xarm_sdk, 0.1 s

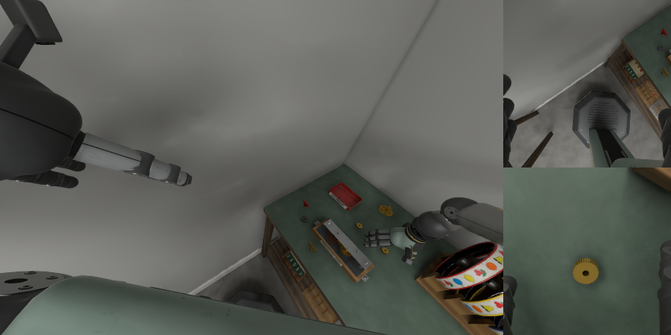R 423 -496 35, 0 0 -100, 34 94 0, 126, tips 0 -75 145, 23 73 149, 0 73 147, -23 74 146. L 244 193 594, 42 0 -91, 0 -100 0, 126, tips 0 76 145, 23 -74 147, 0 -74 147, -23 -74 147. Base. Camera 131 11 752, 66 10 -74, 15 -99 0
right.set_servo_cartesian([422.8, -495.8, 34.9, 179.8, 0.0, 160.0])
right.set_gripper_position(850)
right.move_thumb(0.0, -74.8, 145.3)
right.move_index(23.0, 72.8, 149.0)
right.move_middle(0.0, 73.0, 147.0)
right.move_ring(-23.0, 74.0, 146.3)
left.set_servo_cartesian([243.6, 193.3, 593.6, -179.9, -24.9, 0.2])
left.set_gripper_position(850)
left.move_thumb(0.0, 75.7, 144.9)
left.move_index(23.0, -74.1, 146.5)
left.move_middle(0.0, -74.1, 146.5)
left.move_ring(-23.0, -74.1, 146.5)
base.move(0.0, 0.0, 0.0)

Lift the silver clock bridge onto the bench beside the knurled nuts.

right.set_servo_cartesian([422.5, -482.8, 56.6, 179.8, -0.1, 167.0])
right.set_gripper_position(777)
right.move_thumb(0.0, -65.8, 145.3)
right.move_index(23.0, 63.8, 147.0)
right.move_middle(0.0, 64.0, 147.0)
right.move_ring(-23.0, 64.0, 147.3)
left.set_servo_cartesian([243.4, 193.4, 593.6, -179.9, -24.8, 0.2])
base.move(0.1, -0.2, 0.0)
